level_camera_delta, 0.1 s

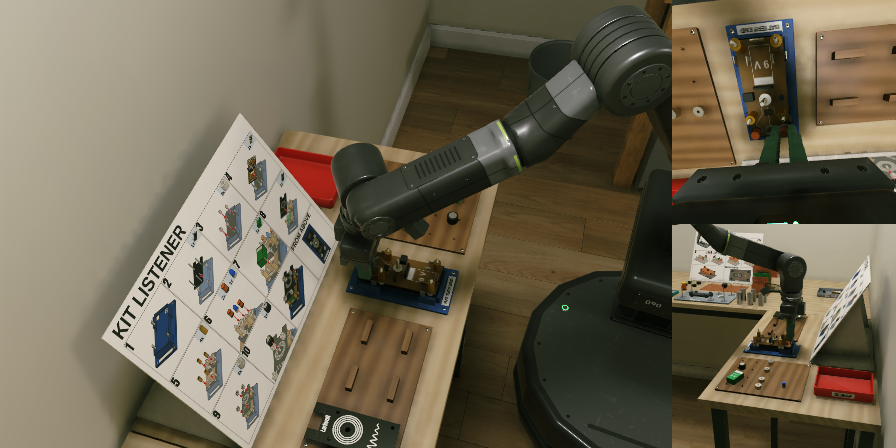R -20 950 668, 0 100 0, -31 0 -95, 11. Camera 995, -6 78 63, 100 8 0

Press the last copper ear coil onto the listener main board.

R500508500500500500489
